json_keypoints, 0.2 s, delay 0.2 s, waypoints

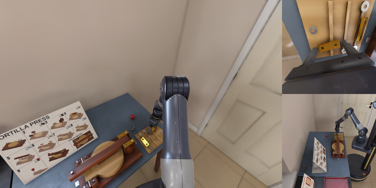R 500 -86 829, -7 18 -98, -59 79 18, 85. Base. Camera 25 132 1566, 76 -20 -61, -25 -97 0
{"arm": {"points": [508.0, -107.1, 947.3, 530.8, -127.3, 819.8, 469.0, -44.4, 839.0]}, "base": [0.0, 0.0, 0.000]}

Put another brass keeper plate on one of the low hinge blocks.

{"arm": {"points": [507.8, -106.8, 946.2, 530.7, -127.1, 818.9, 468.9, -44.3, 837.9]}, "base": [-0.2, 0.3, 0.000]}
